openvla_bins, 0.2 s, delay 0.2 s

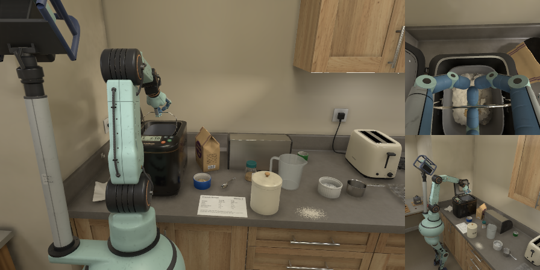R -210 -122 1269, 8 47 88, 82 47 -32, 6, tips 0 -13 132, 11 6 133, -6 4 129. Base. Camera 699, -1 -93 -37

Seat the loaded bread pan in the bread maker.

128 128 128 128 128 128 14 128 128 128 128 128 128 126 129 130 128 128 128
